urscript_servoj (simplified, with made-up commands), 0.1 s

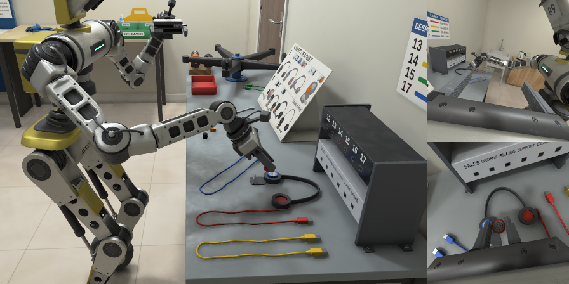R joints 54 30 -48 76 -144 63 26, 663 -208 80, 66 8 -75, 12 -99 0, 29. L joints 3 38 45 128 -48 89 -30, 285 248 342, 25 -97 -7, -97 -25 1, 110. Torso joints 386. Base. Camera 594 -1138 616, -9 89 -46, 99 11 1
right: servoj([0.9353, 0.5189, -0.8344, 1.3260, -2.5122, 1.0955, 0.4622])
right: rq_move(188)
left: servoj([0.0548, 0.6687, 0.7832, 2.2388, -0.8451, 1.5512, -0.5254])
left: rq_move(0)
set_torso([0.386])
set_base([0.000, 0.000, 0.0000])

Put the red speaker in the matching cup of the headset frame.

right: servoj([0.9331, 0.5684, -0.8067, 1.2679, -2.4883, 1.0599, 0.4401])
right: rq_move(255)
